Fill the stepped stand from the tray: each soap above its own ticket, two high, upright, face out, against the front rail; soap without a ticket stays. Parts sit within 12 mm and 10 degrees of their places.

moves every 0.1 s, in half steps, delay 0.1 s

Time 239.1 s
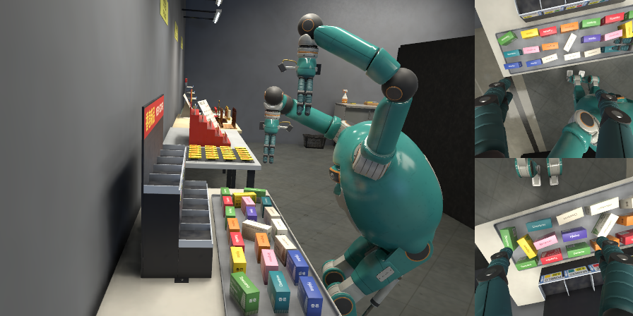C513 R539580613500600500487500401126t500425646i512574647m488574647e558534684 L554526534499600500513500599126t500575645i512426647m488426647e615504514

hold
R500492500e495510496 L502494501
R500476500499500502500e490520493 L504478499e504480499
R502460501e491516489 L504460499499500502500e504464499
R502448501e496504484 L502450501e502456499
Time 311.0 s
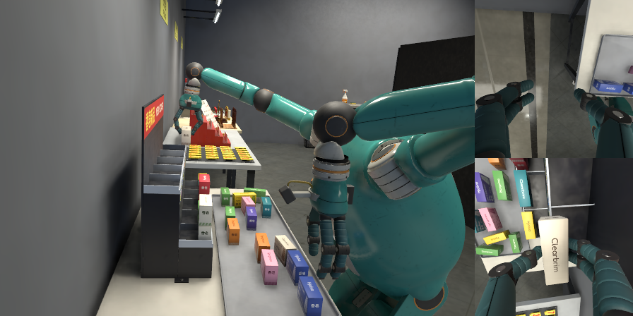C513 R457562627491600499401490491031t500476646i512525647m488525646e533528631 L542580400500600500491500600062t500540645i512461646m488461646e615506389

hold
L500500500
hold
R490500497t500508498i500493498m500494499 L500500500
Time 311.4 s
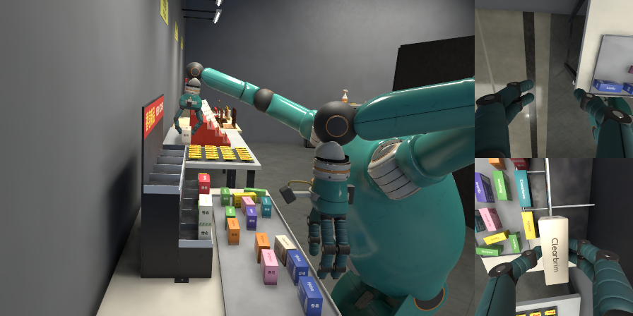C513 R457562627490600499401490491031t500476646i512525647m488525646e533528631 L542580400500600500491500600062t500540645i512461646m488461646e615506389

R477502492497500501500t500507498m500495499
R470504488t500506498i500494498
R469506490m500496499
R481514494
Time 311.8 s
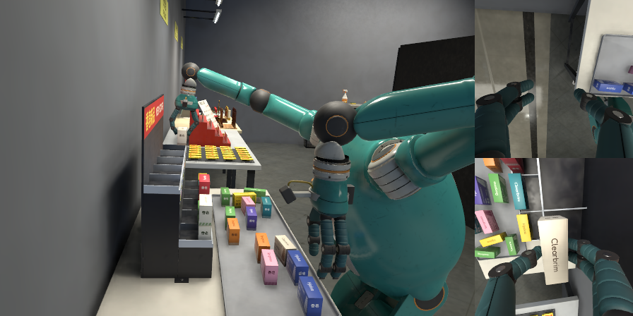C513 R451563625490599498401490491032t500476646i512524647m488525647e527528626 L542580400500600500491500600062t500540645i512461646m488461646e615506389

R492526498
R502534501t500506499i500495499
R503536499497500501500
R503530499
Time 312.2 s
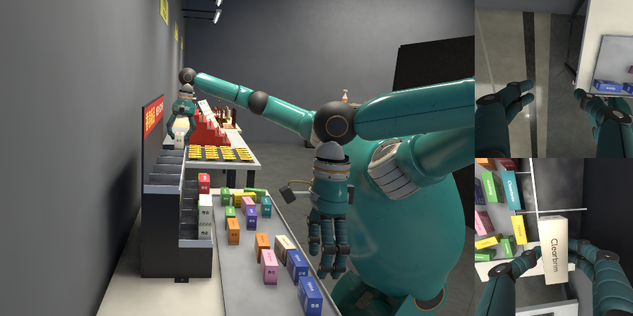C513 R450570625490599497401490491032t500475646i512524647m488525647e528531627 L542580400500600500491500600062t500540645i512461646m488461646e615506389

R502520501
R502508501t500506498
hold
hold
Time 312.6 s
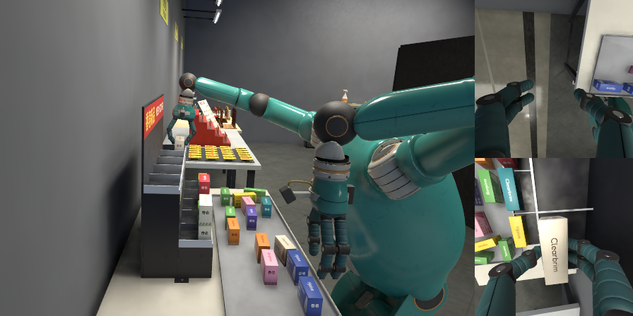C513 R450572625490599497401490491032t500475646i512525647m488525647e529533628 L542580400500600500491500600062t500540645i512461646m488461646e615506389

Rt500503499i500497499m500498500
Rt500501500i500499500m500499500
R500498500t500499500i500501500m500501500
R500494500t500497500i500503500m500503500
R500476500t500496500i500504500m500504500
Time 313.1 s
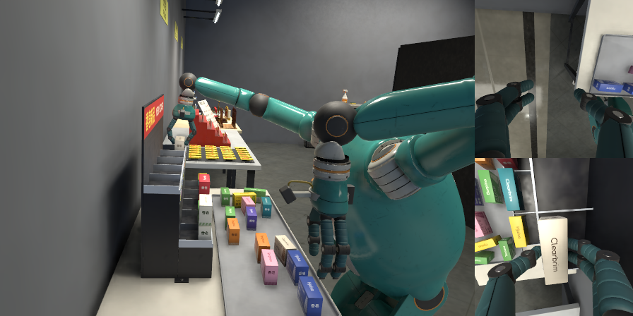C513 R450572625490599497401490491035t500474646i512526647m488526647e529532628 L542580400500600500491500600062t500540645i512461646m488461646e615506389

R503458499t500493500i500506500m500506500
R505440498t500487500i500513500m500513500
R513432501i500511500m500510500
R536454502501500498500
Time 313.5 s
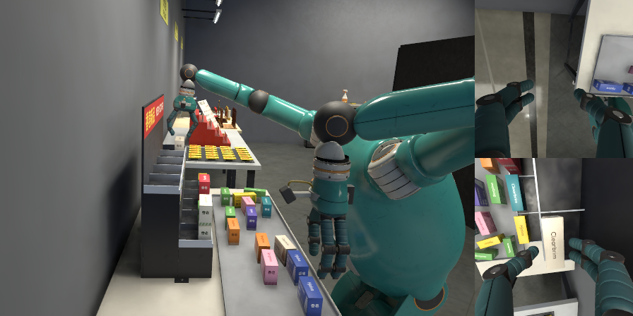C513 R452560625490599497401490491056t500463646i512536647m488536647e528528626 L542580400500600500491500600062t500540645i512461646m488461646e615506389

R563490503e556492548
R582524505502498497500e577502564
R591548505501498494500e585504562
R589560502499498493500
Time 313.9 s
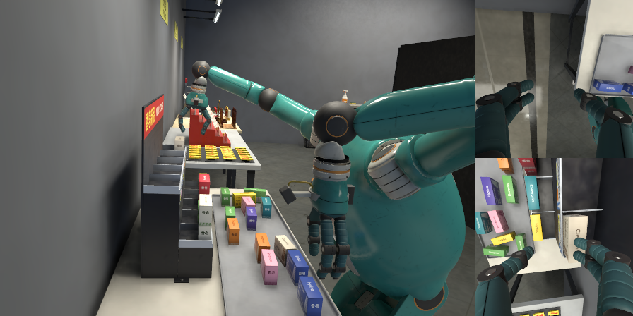C513 R468563625492600498401492490062t500460646i512539647m488538647e543528638 L542580400500600500491500600062t500540645i512461646m488461646e615506389

R585568500500496491500
R582572501500496491500
R578576500500496491500
R573578500500496491500
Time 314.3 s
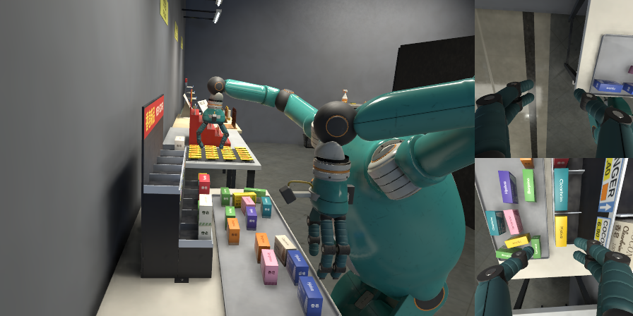C513 R486579625498600499401498487062t500460646i512539647m488539647e559527645 L542580400500600500491500600062t500540645i512461646m488461646e615507389

R572580499500496491500
R572582499500496491500
R569582500500496491500
R566582501502496492500
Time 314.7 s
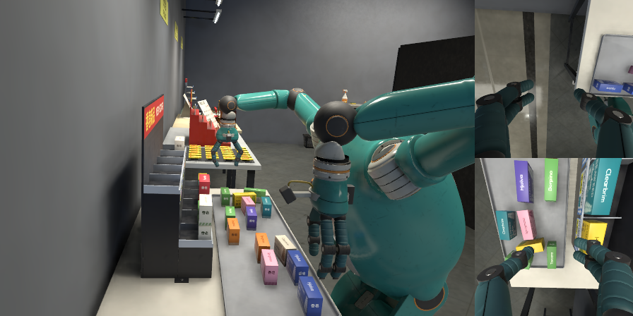C513 R502597625504600500401504484062t500460646i512539647m488539647e569525647 L542580400500600500491500600062t500540645i512461646m488461646e615507389

R566582501501496494500
R569580500501496494500
R569576500501498494500
R559562501500498496500
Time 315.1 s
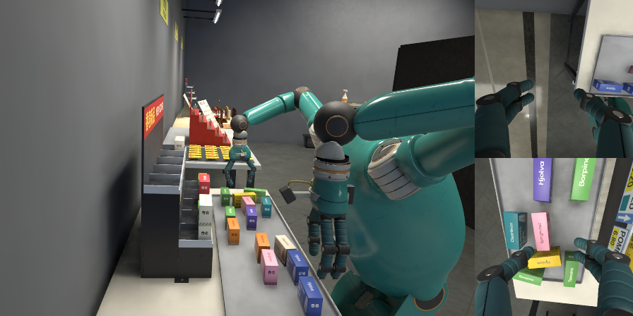C513 R517614625509600502402509482062t500460646i512539647m488539647e574524648 L542580400500600500491500600062t500540645i512461646m488461646e615506389

R546544503
R526522503501500498500
R508506502501500498500
hold
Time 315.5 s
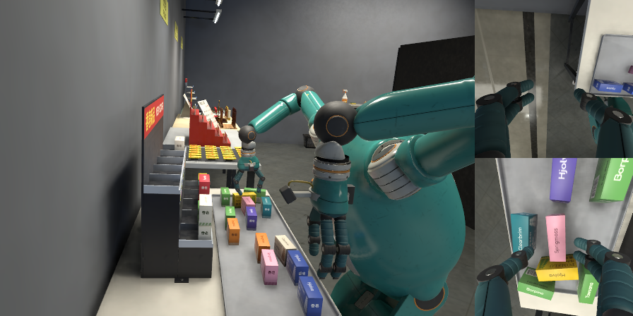C513 R523620626510599502402511481062t500460646i512539647m488539647e576523647 L542580400500600500491500600062t500540645i512461646m488461646e615506389

hold
R498516499t500505500i500495500m500495500
R498532499500498500500
R500544500m500495500
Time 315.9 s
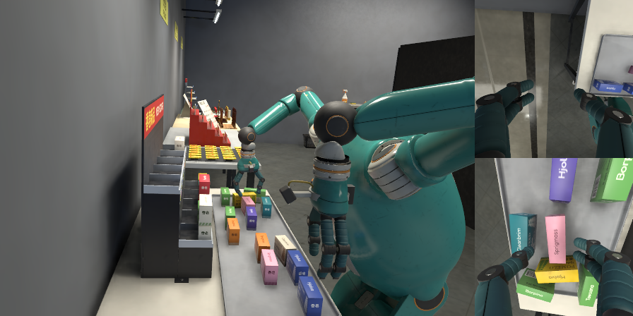C513 R523624626511599502403511481056t500463646i512536647m488536647e574524648 L542580400500600500491500600062t500540645i512461646m488461646e615506389

R500546500t500506500i500495500m500495500
R500540500t500506500i500495500m500495500
R500530500t500506500i500494500m500495500
R498520499499500502500t500506500i500494500m500494500
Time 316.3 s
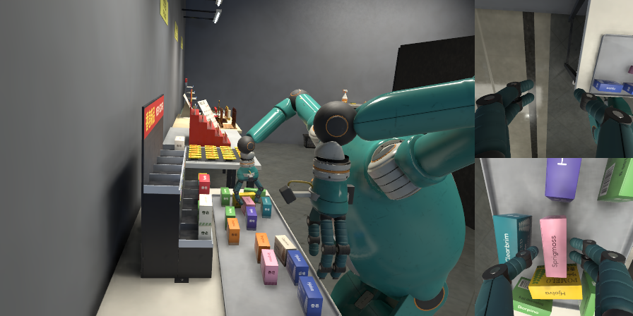C513 R523632626511599503403511480045t500469646i512531647m488531647e570528648 L542580400500600500491500600062t500540645i512461646m488461646e615507389

R500512500t500506500i500494500m500494500
Rt500506500i500494500m500494500
Rt500506500i500494500m500494500
Rt500502500i500494500m500499500
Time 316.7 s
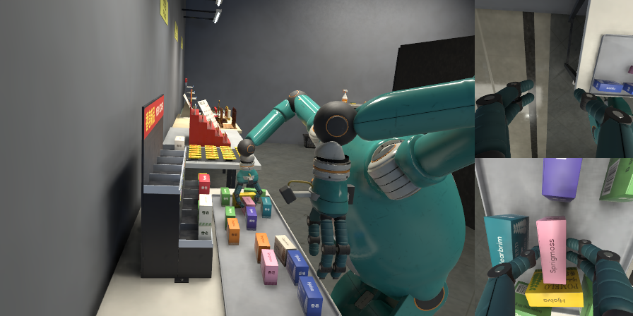C513 R523634626510599502402510480034t500474646i512525647m488525647e569528648 L542580400500600500491500600062t500540645i512461646m488461646e615506389

Rt500504498i500498499m500498499
R500496500t500508497i500496498m500495498
R500476500t500511497i500494498m500493498
R500450500500496500500t500510497i500492498m500492498
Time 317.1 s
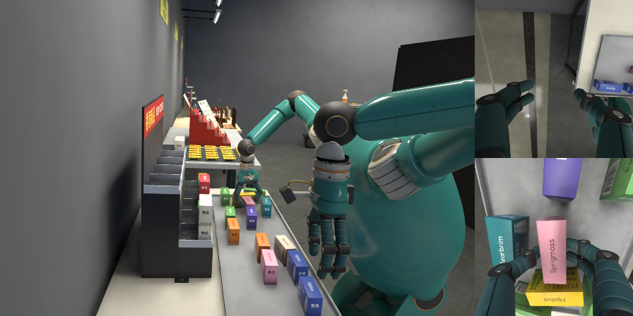C513 R523632626510599502402510480032t500476646i512525647m488525647e570527648 L542580400500600500491500600062t500540645i512461646m488461646e615507389

R498420499500482500500e538478498
R497398494500466500500
R493390480500452500500
R489396466501446498500
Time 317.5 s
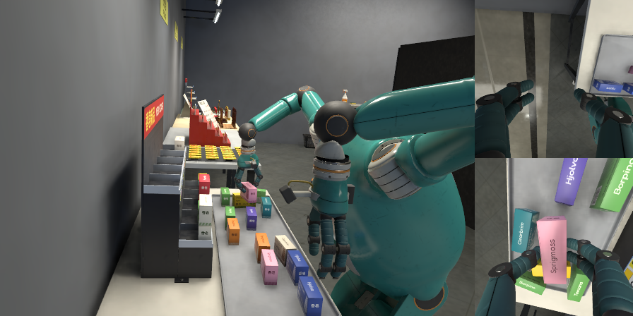C513 R522611624509599504410510458032t500476646i512525647m488525647e579522647 L542580400500600500491500600062t500540645i512461646m488461646e615506389

R481404448501442498500
R475414435500440500500
R471428422500438500500
R468440413500436500500
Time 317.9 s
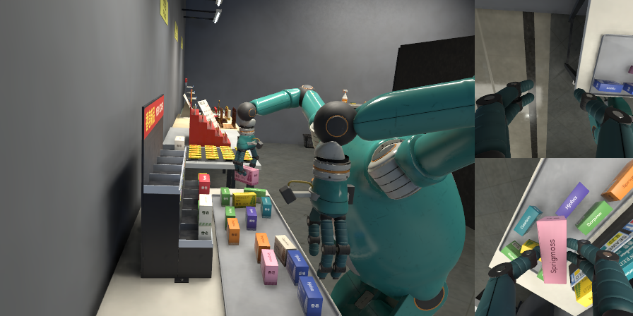C513 R517592610506599508437510423032t500476646i512525647m488525647e573523647 L542580400500600500491500600062t500540645i512461646m488461646e615506389

R466448410498434499500
R463454406498432499500
R462460405500432500500
R462462405500432500500e397512458
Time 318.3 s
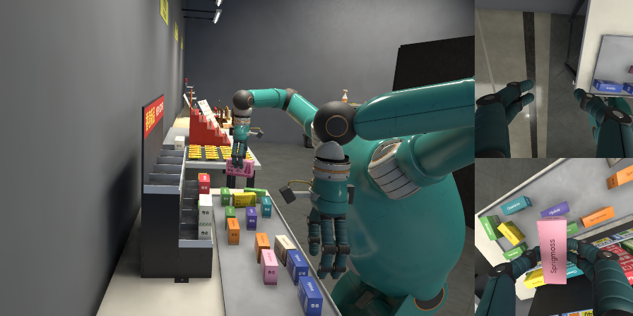C513 R509582590502599510483510402031t500476646i512525647m488525647e553528643 L542580400500600500491500600062t500540645i512461646m488461646e615506389

R460464404500430500500
R460468404500430500500
R457472405500430500500
R456472404499430502500
